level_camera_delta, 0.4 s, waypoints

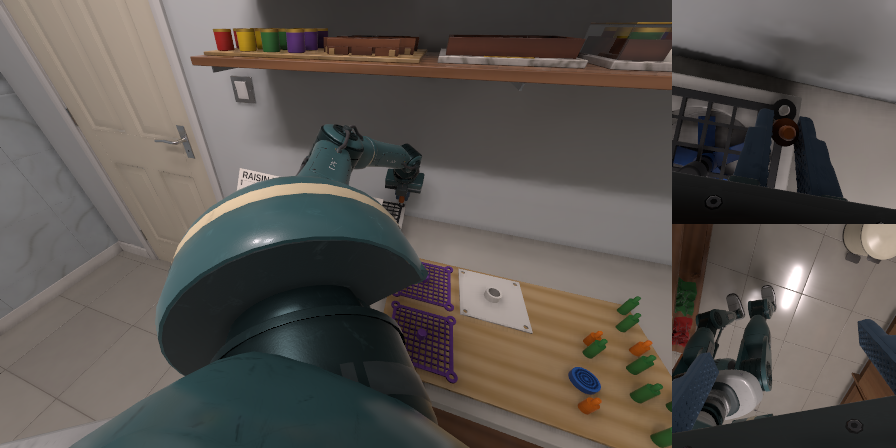R 317 112 -326, 0 100 0, 22 0 -98, 110. L 229 468 754, 17 87 47, 94 -1 -33, 18. Base. Head 77 38. Camera 589, 0 62 79, 100 0 0

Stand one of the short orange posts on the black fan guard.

L506502515500500500483 B500500500 E500500
